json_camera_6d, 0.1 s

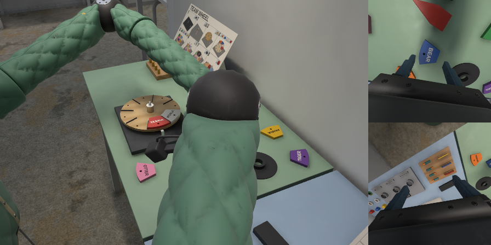R 48 147 503, 1 80 60, -15 -59 79, 110. L 75 90 958, 1 80 60, 92 -23 30, 69. Base. Camera 706, -1 -80 -60
{"right": {"position": [0.048, 0.147, 0.503], "rotation": [-0.988, 0.097, -0.120, -0.154, -0.594, 0.790], "gripper": 0.110}, "left": {"position": [0.075, 0.090, 0.958], "rotation": [-0.382, -0.555, 0.739, 0.924, -0.234, 0.302], "gripper": 0.069}, "base": [0.000, 0.000, 0.000]}

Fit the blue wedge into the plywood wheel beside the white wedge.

{"right": {"position": [0.047, 0.146, 0.503], "rotation": [-0.988, 0.098, -0.119, -0.154, -0.593, 0.790], "gripper": 0.110}, "left": {"position": [0.075, 0.101, 0.964], "rotation": [-0.359, -0.562, 0.745, 0.933, -0.219, 0.285], "gripper": 0.069}, "base": [0.000, 0.000, 0.000]}
